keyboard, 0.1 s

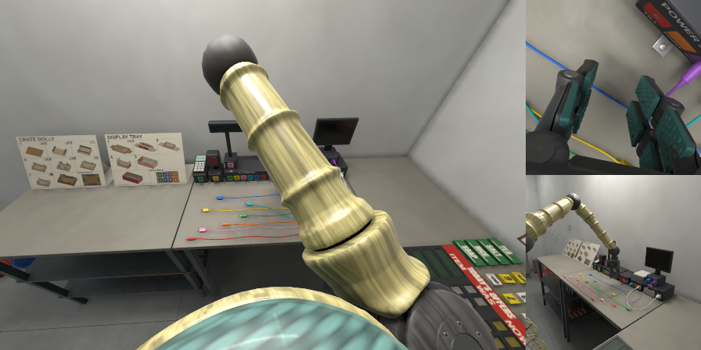R 90 679 713, -2 100 5, 90 0 44, 43. Base. Head -27 42. Camera 762, 0 67 74, 100 0 0

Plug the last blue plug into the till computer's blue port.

> a27 s5 q5 z5
